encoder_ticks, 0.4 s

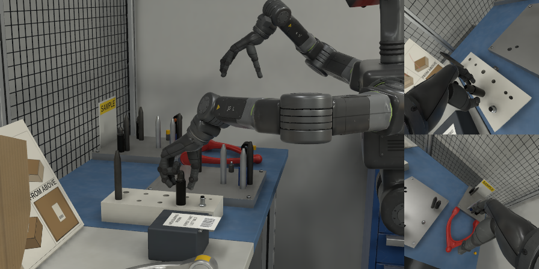R joints 102 60 -60 114 -101 100 -131, 453 -274 315, 0 0 -100, 100 -1 0, 96, tips 15 -12 123, 21 106 124, 4 106 125, -13 107 122, -28 104 102. L joints 105 61 -105 110 68 -53 43, 518 243 109, 0 0 -100, -97 26 0, 38, tips 15 -21 124, 23 -73 125, 6 -73 126, -10 -41 66, -21 -39 59. Torso joints 255. Base. Camera 157 1599 562, 21 -95 -23, -98 -22 0
3209,2736,1369,3341,896,3180,558,96,15,-12,123,21,106,124,4,106,125,-13,107,122,-28,104,102,3238,2737,858,3304,2826,1441,2542,38,15,-21,124,23,-73,125,6,-73,126,-10,-41,66,-21,-39,59,255,0,0,2048

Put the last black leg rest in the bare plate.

3209,2736,1369,3341,896,3180,558,96,15,-12,123,21,106,124,4,106,125,-13,107,122,-28,104,102,3239,2735,858,3303,2826,1440,2543,29,15,-26,124,23,-69,125,6,-67,125,-10,-41,66,-21,-40,59,255,0,0,2048
